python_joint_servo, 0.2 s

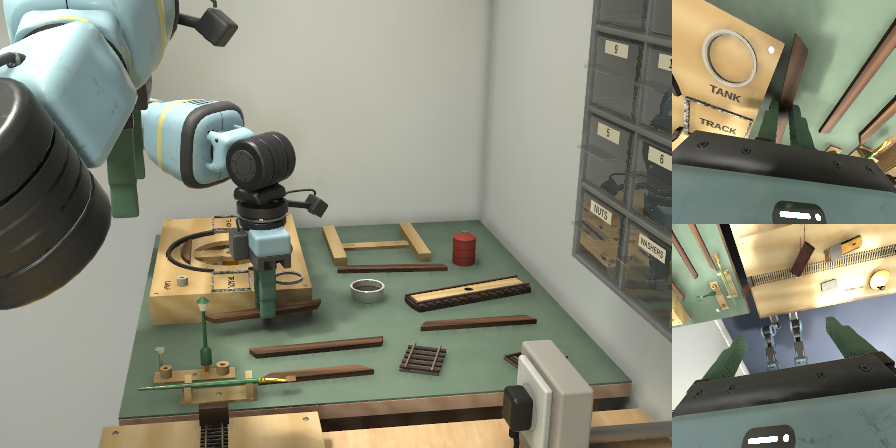R joints 135 25 -67 103 -69 115 -95, 422 -95 1118, 0 0 -100, 0 -100 0, 110. L joints 116 45 -94 89 88 -84 -126, 565 274 834, 0 0 -100, 16 -99 0, 16. Torso joints 366. Base. Camera 479 -835 1316, 16 94 -31, 99 -17 0
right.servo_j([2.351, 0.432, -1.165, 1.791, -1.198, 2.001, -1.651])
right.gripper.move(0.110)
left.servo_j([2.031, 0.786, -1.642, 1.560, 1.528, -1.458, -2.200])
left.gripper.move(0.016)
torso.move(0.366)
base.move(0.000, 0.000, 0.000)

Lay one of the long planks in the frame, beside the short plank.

right.servo_j([2.353, 0.431, -1.164, 1.790, -1.197, 2.003, -1.650])
left.servo_j([2.109, 0.801, -1.644, 1.574, 1.581, -1.512, -2.180])
left.gripper.move(0.011)
